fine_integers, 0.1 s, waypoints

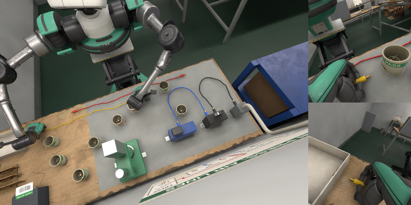R 391 -570 797, -1 -32 -95, -100 2 0, 0, tips 18 35 105, 19 57 107, 7 44 70, -10 40 62, -21 40 56. L 399 120 797, 1 33 -94, 100 -1 0, 0, tips 18 -35 105, 19 -57 107, 7 -43 70, -10 -40 62, -21 -39 56. Base. Camera 804 84 1609, -39 6 -92, 34 94 -8
39129,-57013,79746,20260,-20571,3360,0,1757,3544,10539,1874,5696,10732,657,4390,6986,-1009,4022,6180,-2117,4039,5567,39947,12000,79676,-20576,-20285,-3497,0,1784,-3536,10515,1877,-5696,10700,663,-4320,6957,-964,-4036,6183,-2063,-3921,5557,0,0,0

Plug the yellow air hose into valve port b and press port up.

39114,-56998,79692,20260,-20568,3360,0,2073,5974,8895,2391,3270,8975,657,4390,6686,-1009,4022,5880,-2117,4039,5367,39925,12014,79628,-20575,-20283,-3495,0,2088,-5963,8901,2370,-3366,8968,663,-4320,6657,-964,-4036,5883,-2063,-3921,5357,-7,-51,-3
